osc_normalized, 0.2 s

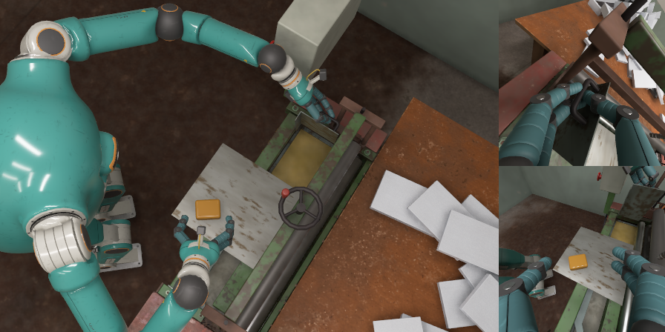R 373 -228 214, 27 73 -63, 95 -30 5, 90, tips 0 -54 145, 12 53 147, -12 53 147. L 745 4 162, 58 -55 -60, -27 -82 50, 0, tips 0 9 143, 12 -7 147, -12 0 144. Camera 351 -520 1592, 11 29 -95, 98 -20 5

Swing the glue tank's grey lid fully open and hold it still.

[0.023, 0.124, -0.250, -0.177, 0.052, 0.071, -0.44, 0.000, 0.000, 0.000, 0.000, 0.000, 0.000, 0.000, 0.000, 0.000, 0.044, 0.046, 0.004, -0.045, 0.030, 0.015, 1.00, 0.000, 0.000, 0.000, 0.000, 0.000, 0.000, 0.000, 0.000, 0.000]
